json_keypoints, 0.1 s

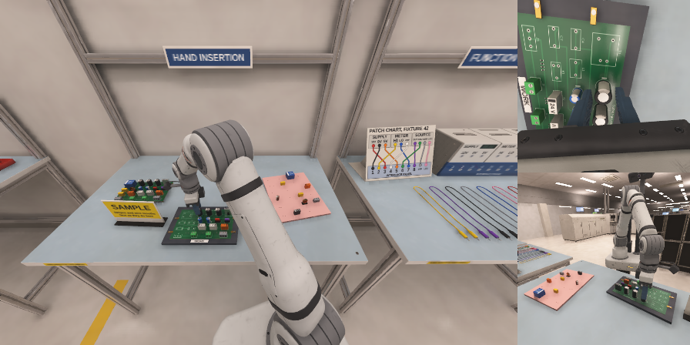R 577 231 56, 0 0 -100, 99 -10 0, 32. Base. Head -17 38. Camera 7 125 658, 75 -24 -61, -30 -95 0
{"arm": {"points": [576.5, 231.3, 176.1, 550.9, 233.8, 56.0, 602.9, 228.3, 56.2]}, "base": [0.0, 0.0, 0.000], "head": [-0.304, 0.660]}

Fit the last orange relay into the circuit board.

{"arm": {"points": [577.0, 202.7, 198.1, 551.5, 205.2, 77.9, 603.5, 199.7, 78.2]}}
